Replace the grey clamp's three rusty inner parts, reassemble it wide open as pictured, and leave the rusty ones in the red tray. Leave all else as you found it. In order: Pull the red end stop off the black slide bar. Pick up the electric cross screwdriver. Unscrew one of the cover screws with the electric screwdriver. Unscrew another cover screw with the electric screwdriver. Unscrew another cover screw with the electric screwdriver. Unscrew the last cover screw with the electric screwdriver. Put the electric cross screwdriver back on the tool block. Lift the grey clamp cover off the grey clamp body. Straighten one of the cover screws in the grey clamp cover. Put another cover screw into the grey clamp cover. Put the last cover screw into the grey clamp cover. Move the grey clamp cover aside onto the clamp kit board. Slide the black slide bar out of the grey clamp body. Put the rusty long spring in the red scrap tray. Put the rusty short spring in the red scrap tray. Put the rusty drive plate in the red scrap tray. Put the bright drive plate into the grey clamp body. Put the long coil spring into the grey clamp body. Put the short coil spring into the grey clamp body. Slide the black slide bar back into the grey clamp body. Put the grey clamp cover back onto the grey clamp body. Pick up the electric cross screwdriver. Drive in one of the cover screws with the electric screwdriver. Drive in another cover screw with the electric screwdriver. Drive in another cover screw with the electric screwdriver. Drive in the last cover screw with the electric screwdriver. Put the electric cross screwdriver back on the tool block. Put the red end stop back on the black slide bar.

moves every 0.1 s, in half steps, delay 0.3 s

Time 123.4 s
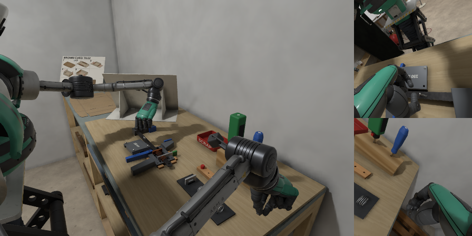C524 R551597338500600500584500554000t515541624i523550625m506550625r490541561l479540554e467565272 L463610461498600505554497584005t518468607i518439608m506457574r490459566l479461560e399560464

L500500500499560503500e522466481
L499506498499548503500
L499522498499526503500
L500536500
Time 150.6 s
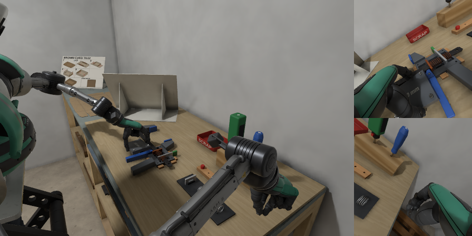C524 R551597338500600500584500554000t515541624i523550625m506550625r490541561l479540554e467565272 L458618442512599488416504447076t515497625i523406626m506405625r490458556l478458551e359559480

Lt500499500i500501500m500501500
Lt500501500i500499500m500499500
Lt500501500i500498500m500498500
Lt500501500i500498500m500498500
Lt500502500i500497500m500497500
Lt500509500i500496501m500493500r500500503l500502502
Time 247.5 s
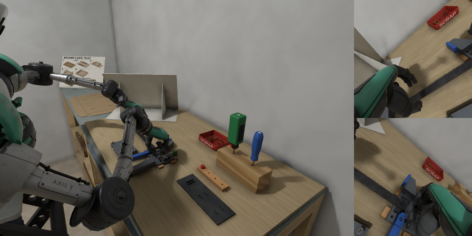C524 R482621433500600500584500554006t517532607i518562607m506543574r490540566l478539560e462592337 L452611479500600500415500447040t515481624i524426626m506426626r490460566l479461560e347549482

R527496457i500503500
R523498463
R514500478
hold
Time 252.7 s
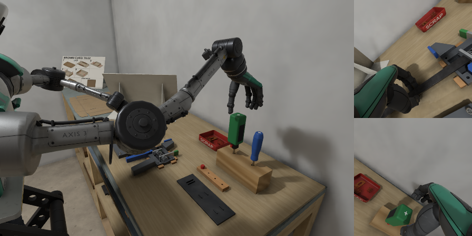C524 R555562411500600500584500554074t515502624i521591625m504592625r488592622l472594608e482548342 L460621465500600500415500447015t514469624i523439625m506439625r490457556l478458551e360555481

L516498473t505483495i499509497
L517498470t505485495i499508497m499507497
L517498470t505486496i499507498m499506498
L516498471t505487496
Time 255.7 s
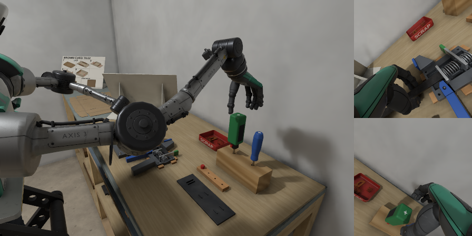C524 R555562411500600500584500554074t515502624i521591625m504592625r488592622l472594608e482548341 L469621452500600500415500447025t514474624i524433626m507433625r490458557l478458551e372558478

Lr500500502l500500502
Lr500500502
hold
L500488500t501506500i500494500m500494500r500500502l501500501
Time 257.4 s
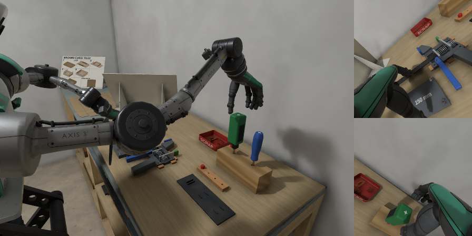C524 R555562411500600500584500554074t515502624i521591625m504592625r488592622l472594608e482548341 L443610445501600501415501447096t515512623i524394624m506393626r490459566l478461560e352552482

hold
L499510498
L501528497
L503540497498500501500
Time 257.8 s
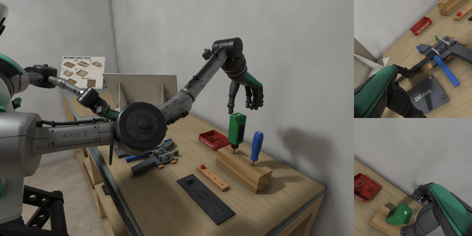C524 R556562411500600500584500554074t515502624i521591625m504592625r488592622l472594608e482548341 L442610445500600500415500447096t515512623i524394624m506393626r490459566l478461560e351552481

L502544499
L502540499
L499534498
L499524498
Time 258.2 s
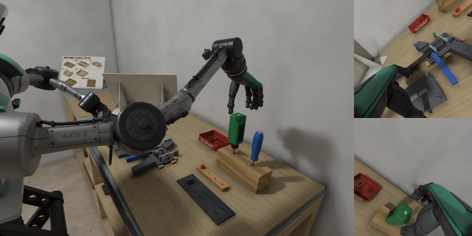C524 R555562411500600500584500554074t515502624i521591625m504592625r488592622l472594608e482548341 L442616444500600500415499447096t515512623i524394624m506393626r490459566l478461560e352554481

hold
hold
hold
Lt500495501i500505501m500506499
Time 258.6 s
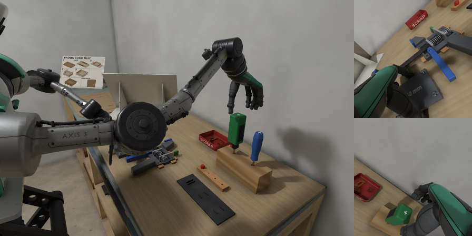C524 R555562411500600500584500554074t515502624i521591625m504592625r488592622l472594608e482548341 L442622444500600500415500447096t515512623i524394624m506393626r490459566l478461560e352557481

Lt500490501i500511501m500512499
Lt500487501i500512501m500511500
Lt500487500i500511500m501512500
Lt500497500i500501500m500502500r500500499
Lt501486501i500505501m500506500r500500498l501499498
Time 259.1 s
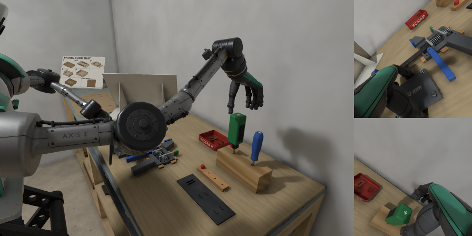C524 R555562411500600500584500554074t515502624i521591625m504592625r488592622l472594608e482548341 L442622444500600500415500447086t515504624i524403626m506402625r490459566l478461560e352557481

Lt501473500i499511501m500511499r500500497
Lt501467499i499515501m500515499r500500497l501500497
Lt501469499i499516501r500500497l500500497
Lt501468497i499519500m500518498r500500497
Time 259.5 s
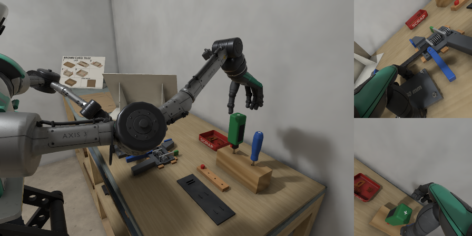C524 R555562411500600500584500554074t515502624i521591625m504592625r488592622l472594608e482548341 L442622444500600500415500447078t515499624i524406626m506406625r490459565l479461559e352557481

Lr500500497l500500498
Li499518500r500500497l501499498
hold
Lt502467497r500499497l500499498
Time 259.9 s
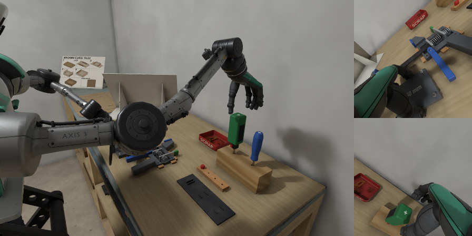C524 R555562411500600500584500554074t515502624i521591625m504592625r488592622l472594608e482548341 L442622444500600500415500447076t515498625i524407626m506407625r490460561l479460555e352557481

hold
hold
Lr500499498l500499499
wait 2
Lr499499499l500500499
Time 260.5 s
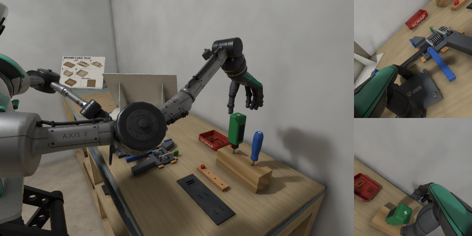C524 R555562411500600500584500554074t515502624i521591625m504592625r488592622l472594608e482548341 L442622444500600500415500447076t515498625i524407626m507407625r490458557l478459552e352557481

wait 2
L500484500
L500466500
L502446499e498476505
L505438498e504476505
L525442491e528484503
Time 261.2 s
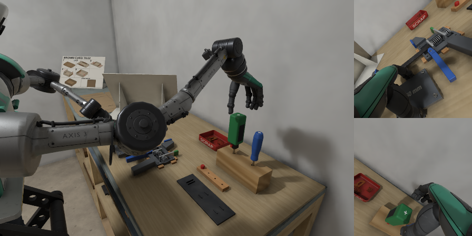C524 R555562411500600500584500554074t515502624i521591625m504592625r488592622l472594608e482548341 L442620444500600500415500447076t515498625i524407626m507407625r490457555l478458551e352557481

L546456481e557494501
L569476474e581502495
L581496470t503467497m499517498e593510487
L585504469
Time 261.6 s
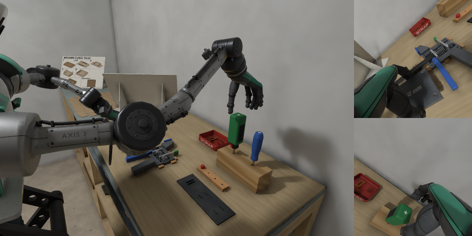C524 R555562411500600500584500554074t515502624i521591625m504592625r488592622l472594608e482548341 L445609443500600500415500447076t515498625i524407626m507407625r490457555l478458551e354553481

L583504470500500500500
L583502470
L582504468
L575506471
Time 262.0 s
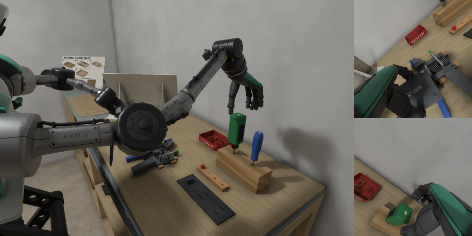C524 R556562411500600500584500554074t515502624i521591625m504592625r488592622l472594608e482548341 L462608437499600500415499447076t516498625i524407626m506407625r490457555l478458551e372554479

L562508477499500498500e554502469
L539518485
L517524495
L502520499
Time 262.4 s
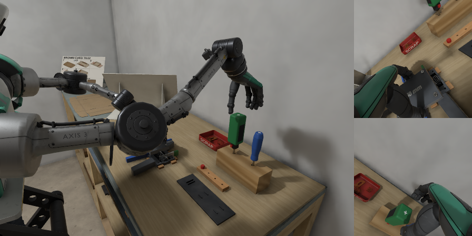C524 R556562411500600500584500554074t515502624i521591625m504592625r488592622l472594608e482548341 L478609431499600499415499447076t516498625i524407626m506407625r490457555l478458551e389557472

hold
Lt500467497i499517500
hold
L502498499501500502500
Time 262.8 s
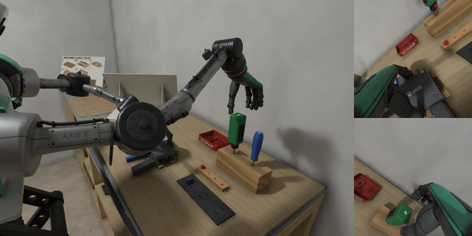C524 R555562411500600500584500554074t515502624i521591625m504592625r488592622l472594608e482548341 L482613429499600499415499447076t516498625i524407626m506407625r490457555l478458551e393558469

L504496498505500511500
L506494495508500518500
L508492492510502522500
L508494492510502522500
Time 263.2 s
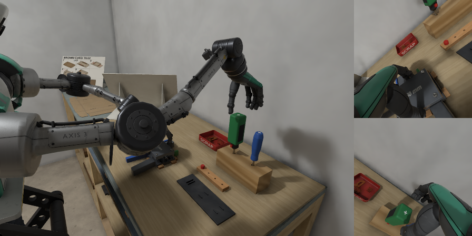C524 R555562411500600500584500554074t515502624i521591625m504592625r488592622l472594608e482548341 L482613429498600500415498447076t515498625i524407626m506407625r490457555l478458551e393558469

L505500496
L502508499503500503500
L498512501
L498508501
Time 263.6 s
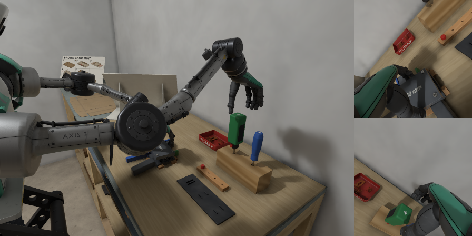C524 R556562411500600500584500554074t515502624i521591625m504592625r488592622l472594608e482548341 L483612428483598506416489447076t515498625i524407626m506407625r490457555l478458551e400556464

L499504503500500500500
L497502503
L495500504
L495498504
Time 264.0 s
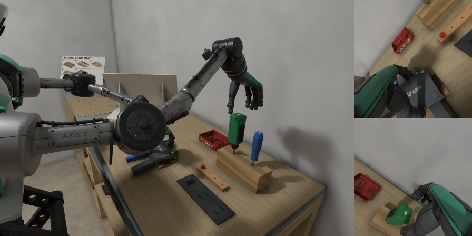C524 R555562411500600500584500554074t515502624i521591625m504592625r488592622l472594608e482548341 L483614429483598507416489447076t515498625i524407626m506407625r490457555l478458551e401556463

L497502503491498495500
L498504501484498489500
L498504501484498489500
L496504502488498492500
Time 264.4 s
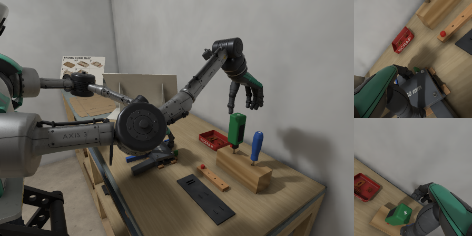C524 R556562411500600500584500554074t515502624i521591625m504592625r488592622l472594608e482548341 L483614429483598507416489447076t515498625i524407626m506407625r490457555l478458551e401557464

L498502501491500495500
L501502502
L505502502
hold
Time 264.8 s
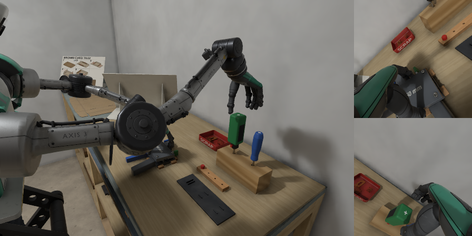C524 R555562411500600500584500554074t515502624i521591625m504592625r488592622l472594608e482548341 L482616429490599496416489447076t515498625i524407626m506407625r490457555l478458551e396559467

L501504502503498497500e501494502
L497502499507500490500
L497502499508500488500
L497502497508500488500
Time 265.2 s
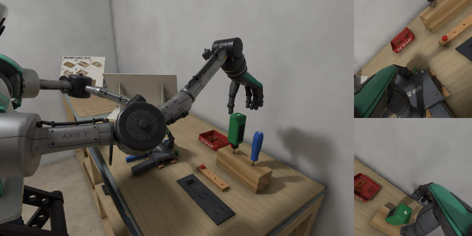C524 R555562411500600500584500554074t515502624i521591625m504592625r488592622l472594608e482548341 L483616429490599495416489447076t515499625i524408626m506408625r490457555l478458551e396559467

L497504497
hold
L497508499
hold
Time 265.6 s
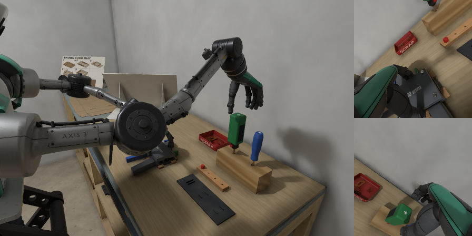C524 R555562411500600500584500554074t515502624i521591625m504592625r488592622l472594608e482548341 L483616429498600501416499446076t515499625i524408626m506408625r490457555l478458551e394559468

L497508499
hold
L497508499
hold
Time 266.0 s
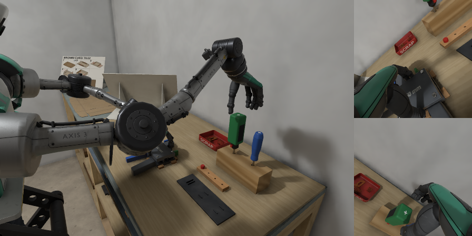C524 R555562411500600500584500554074t515502624i521591625m504592625r488592622l472594608e482548341 L483616429498600500416499446076t515499625i524408626m506407625r490457555l478458551e394559468

L497506499502500499500
L497500499
L497492499
L498486501
L498478501
L492468501
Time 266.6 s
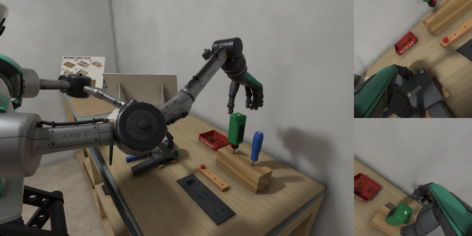C524 R555562411500600500584500554074t515502624i521591625m504592625r488592622l472594608e482548341 L483616429498600501416499446076t515498625i524408626m506407625r490457555l478458551e394559468

L485462505
L460472513
L434490523e441488535
L419500530
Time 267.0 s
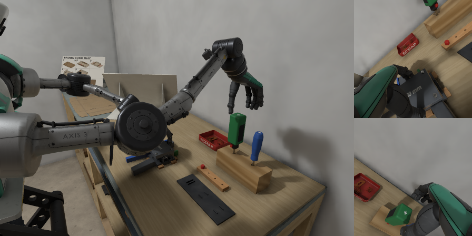C524 R556562411500600500584500554074t515502624i521591625m504592625r488592622l472594608e482548341 L482611430499600501416500446076t515499625i524408626m506407625r490457555l478458551e394558469

L414502532
L413506530498500501500
L415504529
L415506529
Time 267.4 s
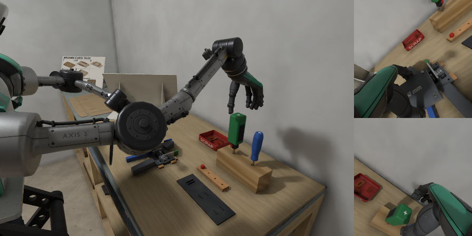C524 R555562411500600500584500554074t515502624i521591625m504592625r488592622l472594608e482548341 L468609435499600501416500446076t515499625i524408626m506407625r490457555l478458551e383555475

L416508528
L434522523
L455536516e451498502
L477542508e478500501
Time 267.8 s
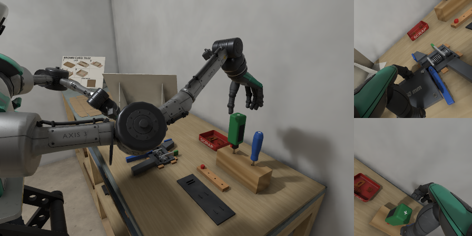C524 R556562411500600500584500554074t515502624i521591625m504592625r488592622l472594608e482548341 L450610441500600500416500446076t515499625i524408626m506407625r490457555l478458551e364555480

L492540501e496506500
L500532500e502510499
L500526500t502475499i499512500m500512499e501512497
Lt501491500i500504500m500504500
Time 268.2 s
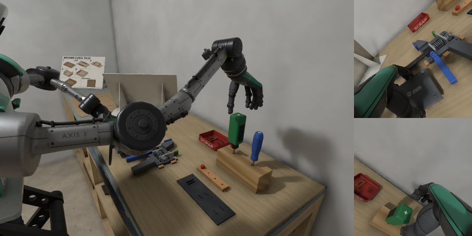C524 R555562411500600500584500554074t515502624i521591625m504592625r488592622l472594608e482548341 L442617444499600500416499446076t515499625i524408626m506407625r490457555l478458551e353554481

L499504498t500501500i500499500m500499500
Lt499501500i500499500m500499500
Lt499501500i500498500m500498500
L500498500t500501500i500498500m500498500
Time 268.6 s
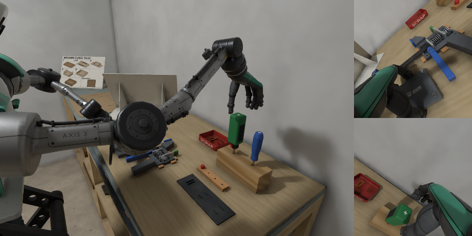C524 R555562411500600500584500554074t515502624i521591625m504592625r488592622l472594608e482548341 L442622444499600500416499446077t515500624i524407625m506407625r490457555l478458551e353556481

Lt500505500i500495500m500495500r500501502l500501501
Lt500510499i500493500m500490500
Lt500509499i500494500m500490500r500502506l501502505
Li500494499r500501504l501501504
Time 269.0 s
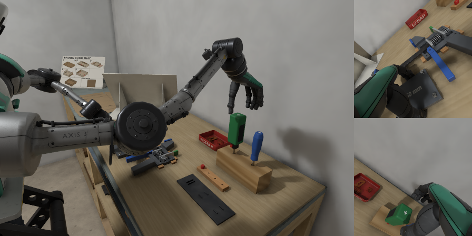C524 R556562411500600500584500554074t515502624i521591625m504592625r488592622l472594608e482548341 L442622444499600500416499446083t515502624i524404625m506404625r490457556l478458551e353556481

Ll501502504
Lr500500505l501501503
hold
hold
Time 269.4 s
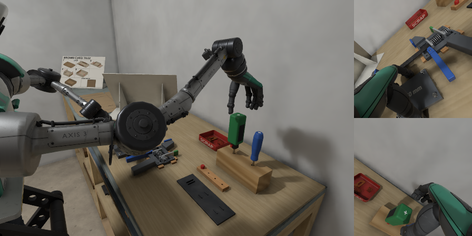C524 R555562411500600500584500554074t515502624i521591625m504592625r488592622l472594608e482548341 L442622444499600500416499446096t514512623i524395625m506394625r490459561l478460555e353556481

Ll500500501
Lr500500501l500500501
Ll500500501
Ll500499501
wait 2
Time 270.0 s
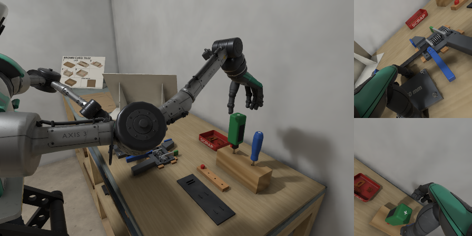C524 R555562411500600500584500554074t515502624i521591625m504592625r488592622l472594608e482548341 L442622444499600500416499446096t514512623i524394624m506394625r490460566l478461559e353556481

L500478500
L501458502t501498501i500503501m500503500
L508446512t500492501i500508501m500509500
L520450524t500489501i500511501m500513500
L538468546t500488500i500512500m500512500
L553488564t500488500i500511500m500512500
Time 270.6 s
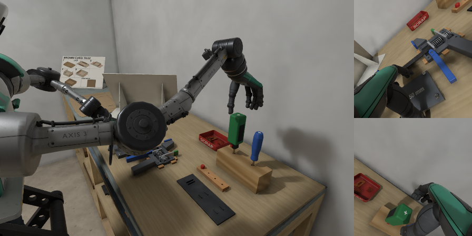C524 R555562411500600500584500554074t515502624i521591625m504592625r488592622l472594608e482548341 L442618444499600500416499446096t515512623i524395625m506394625r490460566l478461559e353555481

L561498573499500498500t500487500i500511500m500512500e521492502
L558502571t500486500i500511500m500512500
L545500557t500488500i500511500m500512500
L533500540t500497500i500501500m500502500
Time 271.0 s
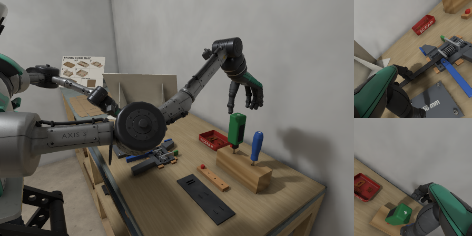C524 R555562411500600500584500554074t515502624i521591625m504592625r488592622l472594608e482548341 L449611453499600500416499446072t515497624i524410626m506410625r490460566l478461559e354552481

L518500520t501484498i499507499m500507499r500500498l501500498
L505500506t500498500i500504500m500502500r500501500l501500500
Lt501493499i500507499m500505499r500500499
Lt500505501i501500500m500500501r500500501
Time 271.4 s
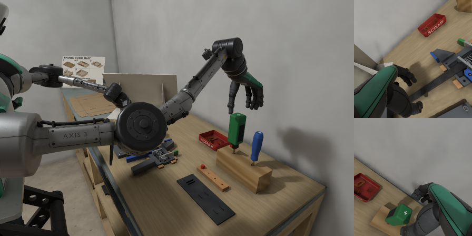C524 R556562411500600500584500554074t515502624i521591625m504592625r488592622l472594608e482548341 L459611465499600500416499446045t515483624i524422626m506423625r490460566l478461559e358552482

L501498497i500499500
L518496486497500503500
L538494472495500509500
L561492455490500513500
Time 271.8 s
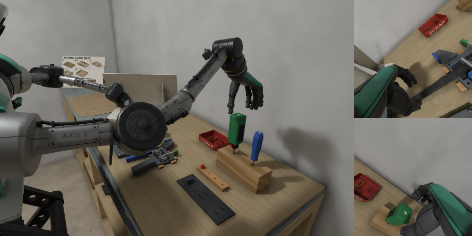C524 R555562411500600500584500554074t515502624i521591625m504592625r488592622l472594608e482548341 L460611466500600500416500446034t516477624i524428625m506427625r490460565l479461559e359552481

L576490444489500516500e603500476
L584490438488500518500e615496464
L586490438488500518500e617496452
L585490436488500518500e613496443
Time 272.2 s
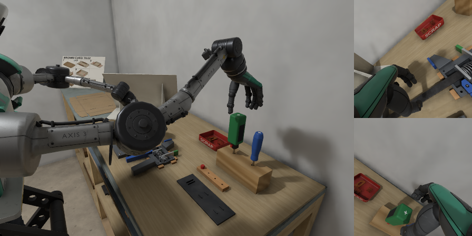C524 R555562411500600500584500554074t515502624i521591625m504592625r488592622l472594608e482548341 L467610460494600496416493446039t515480625i524426625m506426626r490460566l479461559e369553480

L582492437490500517500e604496434
L569502443492500512500e585500436
L554514450494500507500e563504444
L535526460
